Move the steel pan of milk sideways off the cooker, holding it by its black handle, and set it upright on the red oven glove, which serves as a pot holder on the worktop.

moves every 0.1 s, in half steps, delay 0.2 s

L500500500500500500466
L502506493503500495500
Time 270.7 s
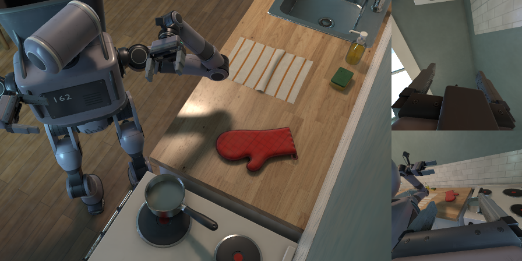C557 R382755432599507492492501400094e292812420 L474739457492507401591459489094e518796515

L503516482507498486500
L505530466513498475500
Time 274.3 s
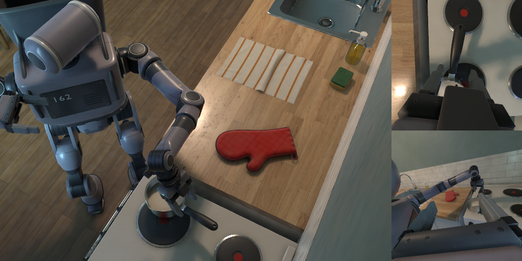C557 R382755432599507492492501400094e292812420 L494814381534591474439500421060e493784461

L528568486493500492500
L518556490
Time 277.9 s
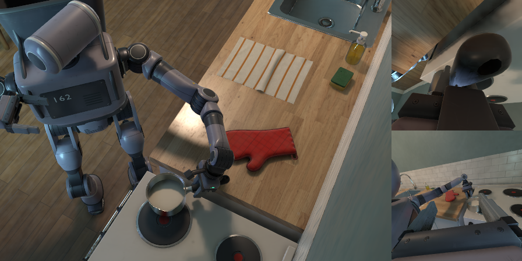C557 R382755432599507492492501400094e292812420 L498830405459590489525500403031e507799479

L492486518498480507500
L492478518497482508500
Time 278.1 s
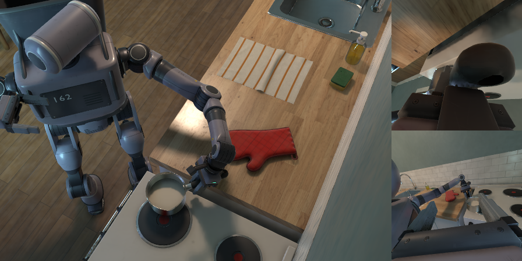C557 R382755432599507492492501400094e292812420 L497829407458589484534500406031e509801484

L491468523498476507500e514508538
L491460529497468505500
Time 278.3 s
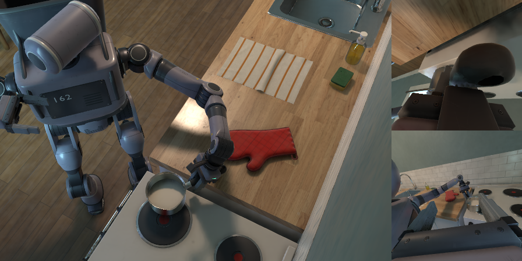C557 R382755432599507492492501400094e292812420 L496828409458589481541500409031e511801487

L493456535498466504500
L497456537498468504500
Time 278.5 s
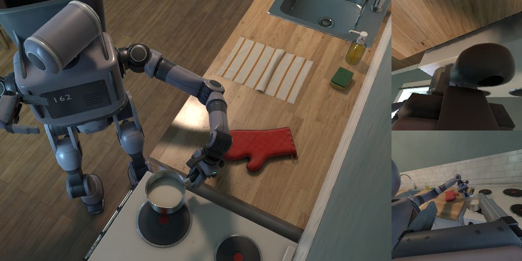C557 R382755432599507492492501400094e292812420 L495824412460588475551499414031e512802492

L499466530498476504500
L500476521498484504500
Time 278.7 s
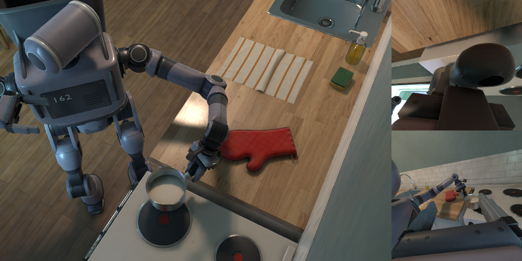C557 R382755432599507492492501400094e292812420 L495820415464589471562499421031e514800497

L499486511498492504500
hold
